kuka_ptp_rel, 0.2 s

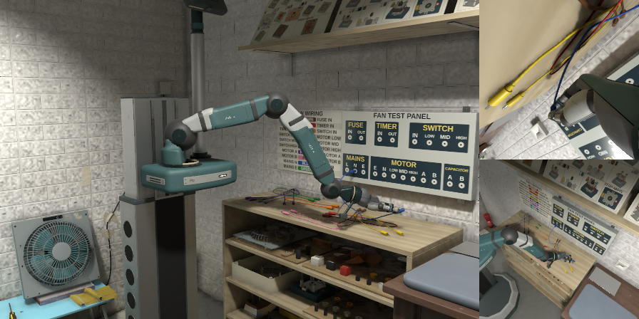R joints -48 67 86 -46 -101, 586 531 73, 97 20 -11, -22 92 -31, 2, tips 15 34 125, 17 56 126, 7 45 64. Torso joints 660. Base. Camera 1287 -861 457, -73 67 -14, 68 73 -1

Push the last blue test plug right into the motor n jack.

PTP_REL {A1 -0.42, A2 -0.10, A3 1.79, A4 -4.10, A5 -7.66}
GRIP(0.0)
